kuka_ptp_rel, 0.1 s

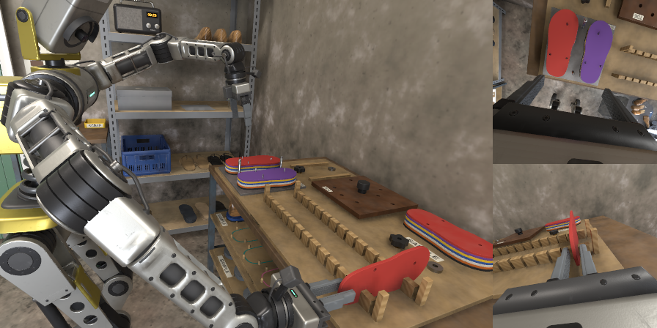R joints 70 67 -123 63 -89 -49 13, 570 -530 51, 100 7 -2, 7 -100 0, 20. L joints 117 15 -109 71 -72 81 -124, 550 69 241, 21 1 -98, 7 -100 0, 110. Torso joints 426. Base. Camera 249 -863 439, 31 88 -35, 95 -31 7

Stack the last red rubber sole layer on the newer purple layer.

R: PTP_REL {A1 -0.14, A2 -0.80, A3 0.15, A4 -1.06, A5 0.01, A6 0.21, A7 0.47}
